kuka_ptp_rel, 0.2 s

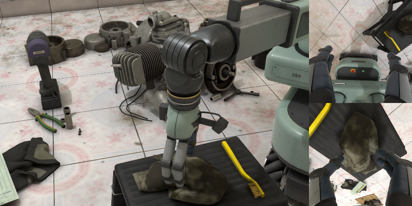R joints 13 97 169 0 -97 -23, 619 -301 354, -1 -1 -100, 99 17 -1, 81, tips 0 -50 145, 12 48 146, -12 48 146. L joints -20 115 144 0 -115 110, 529 -7 525, 0 0 -100, 0 -100 0, 126, tips 0 75 145, 12 -74 147, -12 -74 147. Torso joints 20. Camera 1155 -11 895, -70 -46 -54, -53 85 -3

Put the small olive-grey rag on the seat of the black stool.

R: PTP_REL {A1 -0.03, A2 2.51, A3 3.4, A4 0.00, A5 -2.51, A6 0.01}
R: GRIP(80.3)
